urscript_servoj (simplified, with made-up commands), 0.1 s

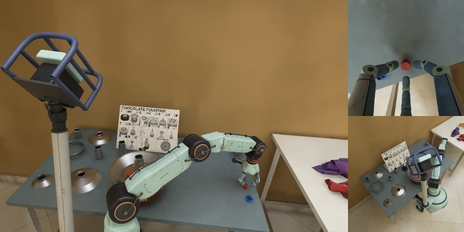R joints 62 52 49 12 73 -11, 323 -589 44, 0 -1 -100, 59 -81 0, 37, tips 0 -27 146, 23 13 147, -23 14 146. Torso joints 58. Base. Camera -599 -237 913, 88 7 -47, 10 -99 4
servoj([1.0811, 0.9052, 0.8486, 0.2121, 1.2751, -0.1890])
rq_move(188)
set_thumb([0.000, -0.027, 0.146])
set_index([0.023, 0.013, 0.147])
set_middle([-0.023, 0.014, 0.146])
set_torso([0.058])
set_base([0.000, 0.000, 0.0000])

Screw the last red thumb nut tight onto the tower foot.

servoj([1.0747, 0.9179, 0.8713, 0.2143, 1.2379, -0.1908])
rq_move(201)
set_thumb([0.000, -0.023, 0.146])
set_index([0.019, 0.011, 0.147])
set_middle([-0.020, 0.012, 0.146])
set_base([0.000, 0.000, -0.0002])
